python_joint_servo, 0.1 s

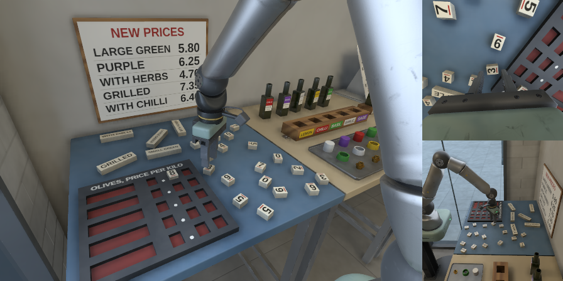R joints 3 26 6 111 -3 43 -32, 514 12 49, 0 1 -100, -59 81 0, 39. Torso joints 475. Base. Camera 53 264 413, 76 -42 -50, -47 -88 2
arm.servo_j([0.060, 0.457, 0.103, 1.937, -0.060, 0.748, -0.555])
arm.gripper.move(0.039)
torso.move(0.475)
base.move(0.000, 0.000, 0.000)

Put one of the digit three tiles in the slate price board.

arm.servo_j([0.054, 0.462, 0.099, 1.938, -0.069, 0.743, -0.551])
